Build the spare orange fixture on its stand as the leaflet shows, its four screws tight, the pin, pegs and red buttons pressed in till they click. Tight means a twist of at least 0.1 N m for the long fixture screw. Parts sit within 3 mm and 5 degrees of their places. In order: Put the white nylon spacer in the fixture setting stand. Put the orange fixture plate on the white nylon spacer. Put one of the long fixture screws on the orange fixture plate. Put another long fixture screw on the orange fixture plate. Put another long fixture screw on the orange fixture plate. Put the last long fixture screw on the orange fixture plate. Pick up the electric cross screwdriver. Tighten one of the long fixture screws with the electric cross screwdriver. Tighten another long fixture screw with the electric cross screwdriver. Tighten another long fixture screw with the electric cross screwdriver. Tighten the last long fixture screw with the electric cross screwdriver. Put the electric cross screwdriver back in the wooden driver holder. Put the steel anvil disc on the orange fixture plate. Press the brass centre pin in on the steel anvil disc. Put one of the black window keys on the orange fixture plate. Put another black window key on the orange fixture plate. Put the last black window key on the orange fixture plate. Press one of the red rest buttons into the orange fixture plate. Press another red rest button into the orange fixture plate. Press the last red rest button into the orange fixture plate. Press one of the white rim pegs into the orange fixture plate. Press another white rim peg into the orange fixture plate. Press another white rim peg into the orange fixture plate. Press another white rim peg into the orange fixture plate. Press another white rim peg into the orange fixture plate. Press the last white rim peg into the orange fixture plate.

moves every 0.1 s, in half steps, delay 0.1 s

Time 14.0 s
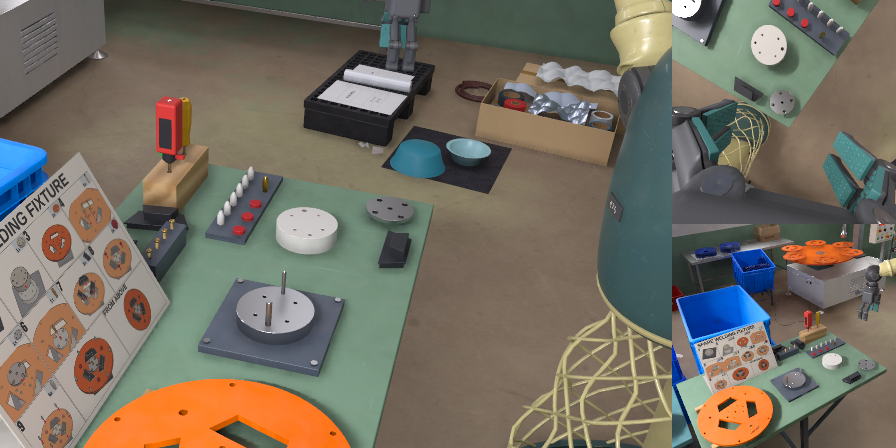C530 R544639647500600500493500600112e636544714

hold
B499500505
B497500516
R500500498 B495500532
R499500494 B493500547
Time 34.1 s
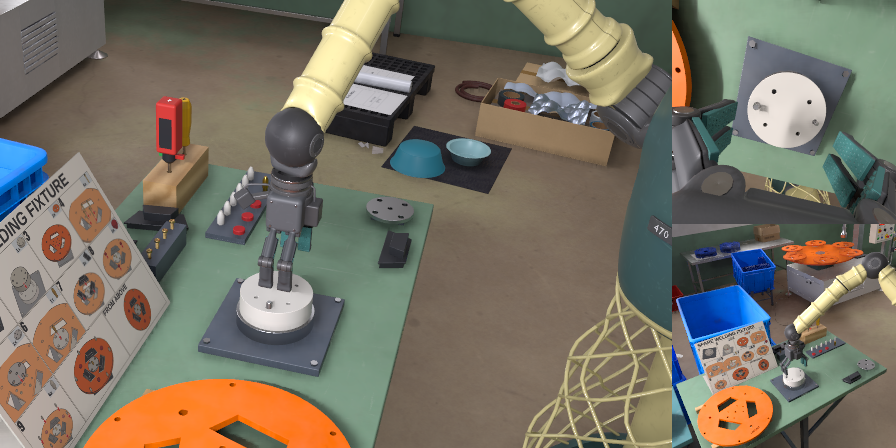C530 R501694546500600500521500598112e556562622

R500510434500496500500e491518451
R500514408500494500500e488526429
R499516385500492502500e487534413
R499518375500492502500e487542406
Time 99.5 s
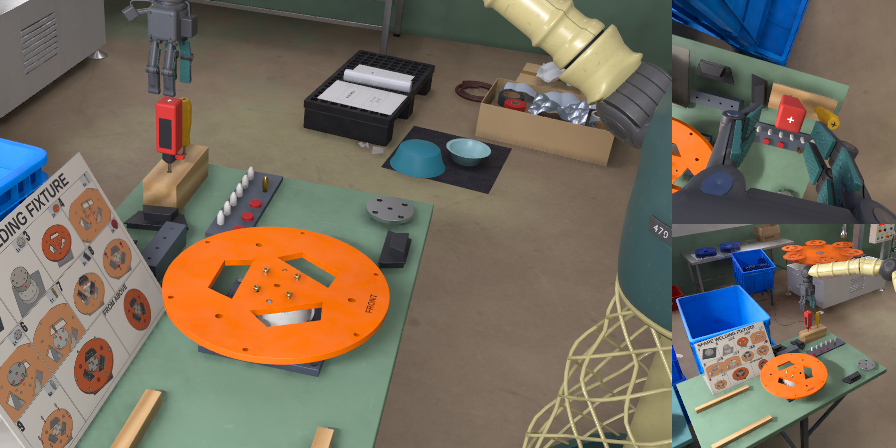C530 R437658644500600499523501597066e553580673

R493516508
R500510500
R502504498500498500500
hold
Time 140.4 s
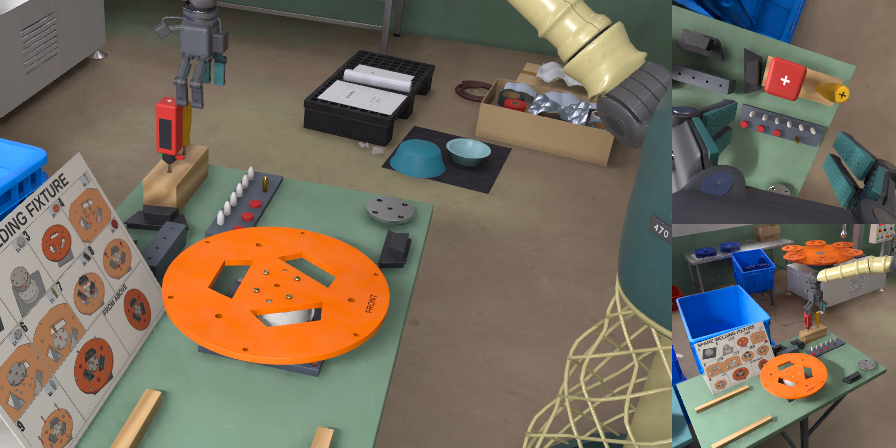C530 R452665645502600500521500598112e562574682

R621560500e559484565
R621560500e558486557
R621558500500500500500e554488549
R621560502e552486542
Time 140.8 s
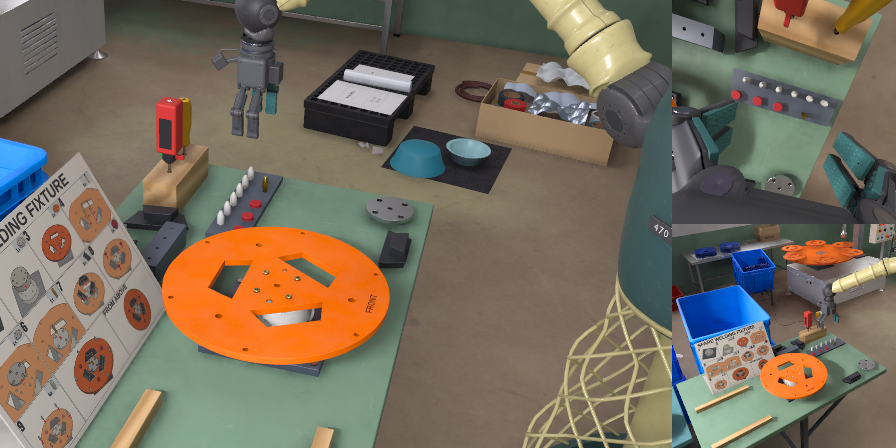C530 R479678646501600500521500598112e575570697

R621560502e548486532
R619560500e542466505
R621560500e532426450
R619558500e519402402
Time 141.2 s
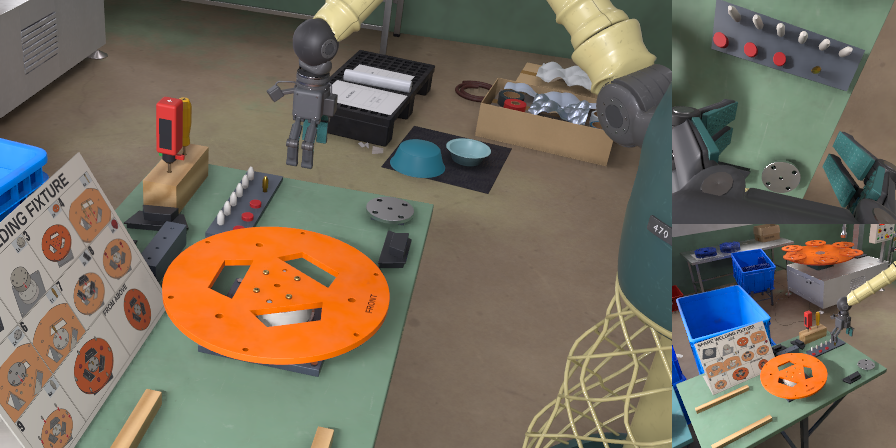C530 R506692646500600500521500598112e587565703

R621558500e508406377
R617554501500502500500e499430385
R603548502
R585544506
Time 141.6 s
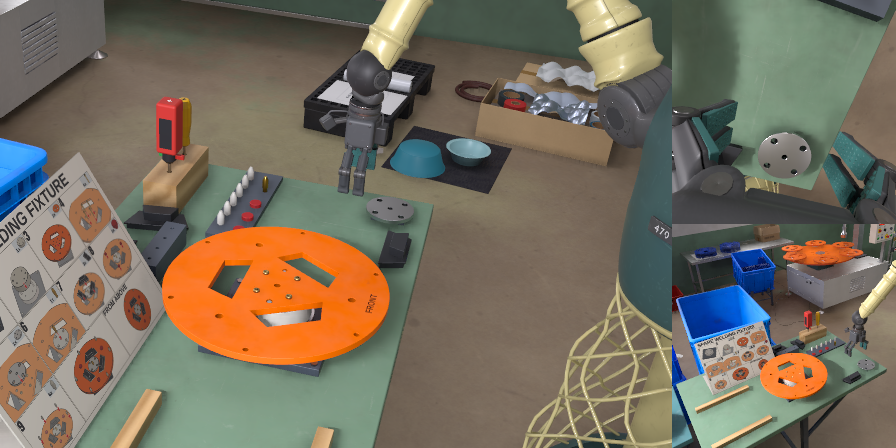C530 R535706646499600500522500598112e589546678

R567536506
R551524501
R538514496
R522508499
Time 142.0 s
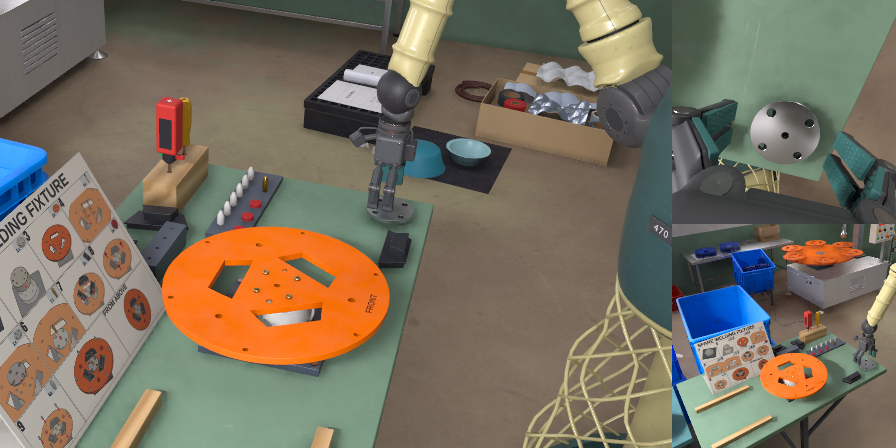C530 R548713647500600500522500598112e586543669

R511506502
R506504501
hold
hold
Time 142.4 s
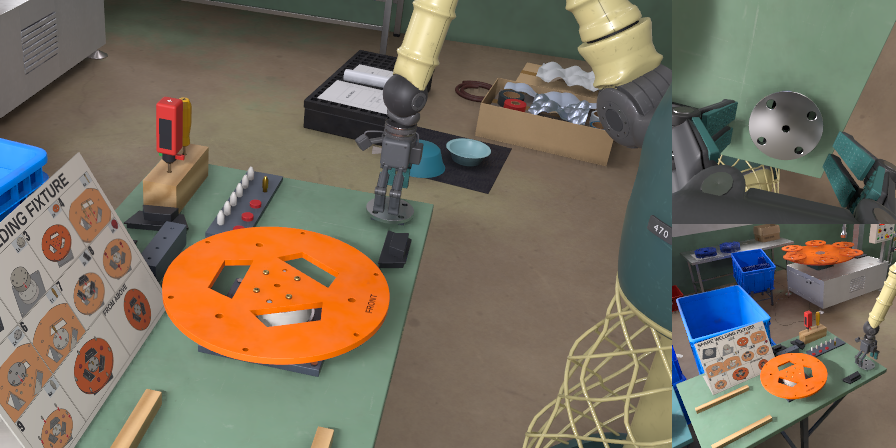C530 R551714647500600500522500598112e585543666

hold
hold
hold
hold
R500502500
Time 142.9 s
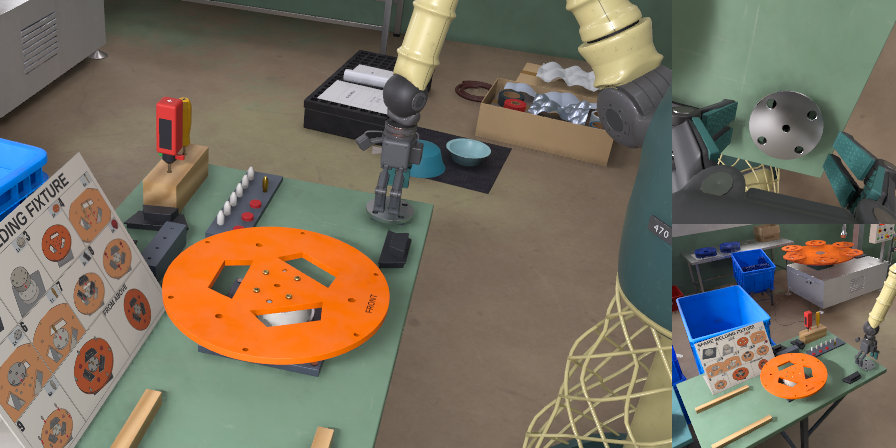C530 R551714647500600500522500598112e585543666

hold
hold
hold
hold
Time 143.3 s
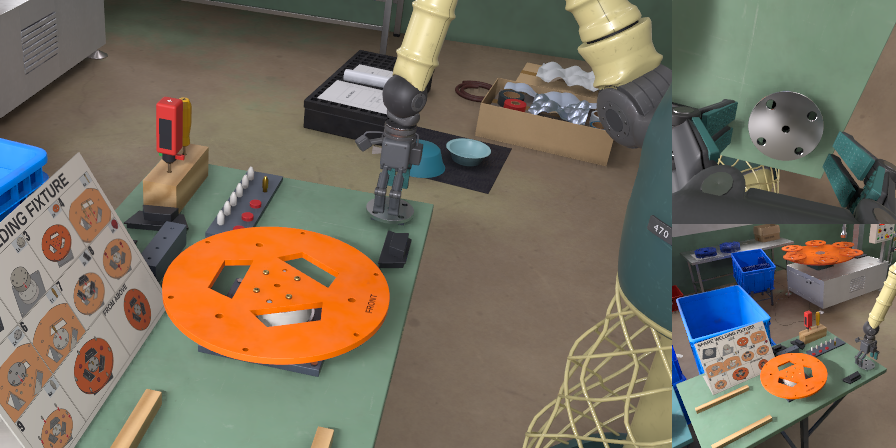C530 R551715647500600500522500598112e585543666

hold
hold
R500510502
R502522502
R500524502
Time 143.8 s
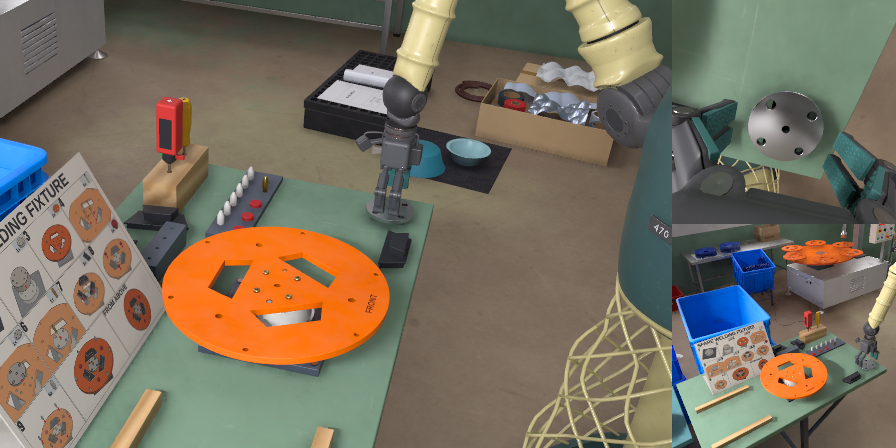C530 R551715648500600500522500598112e584543665

R500520500
R502510500
hold
hold
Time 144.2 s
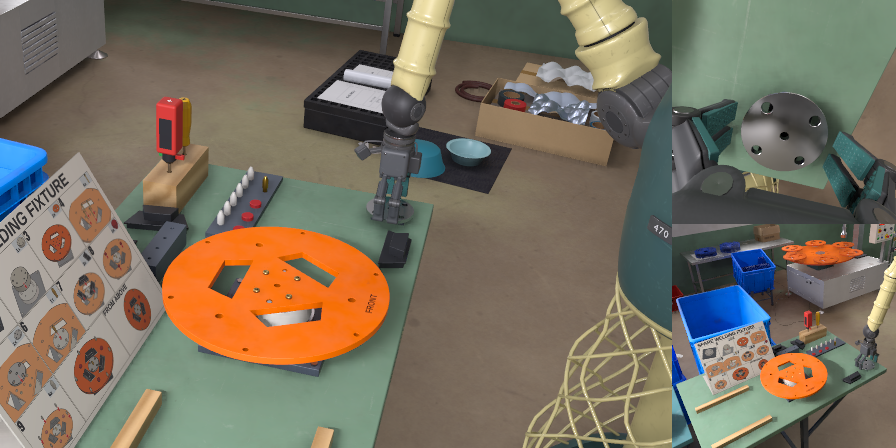C530 R551720648500600500522500598112e579546662

R500498500500500502460
R500500500500500500460
R500500498500500500460
R500500500500500500490
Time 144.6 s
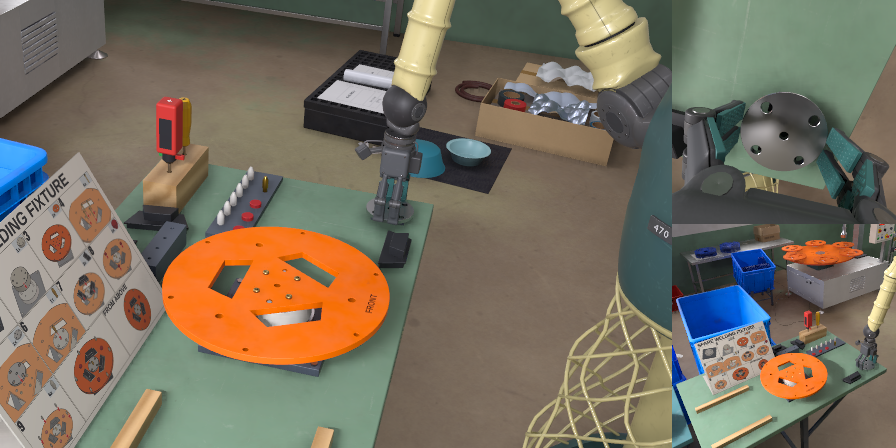C530 R551720648500600500522500598099e579546662

R500498500500500500490
R500484500500500500490e518492516
R499468496e534482525
R490446475e549474526
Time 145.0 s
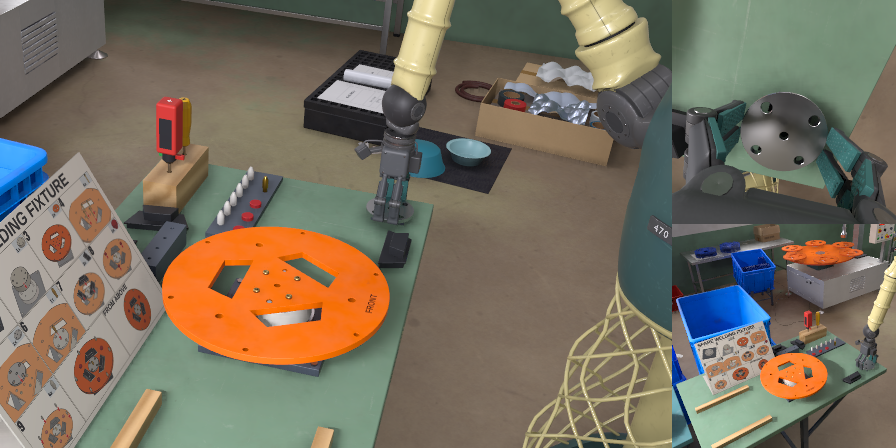C530 R551719648500600500522500598099e580545663

R477430452e551470519
R464436430e531478499
R457452415e506490480
R453466406e486498466
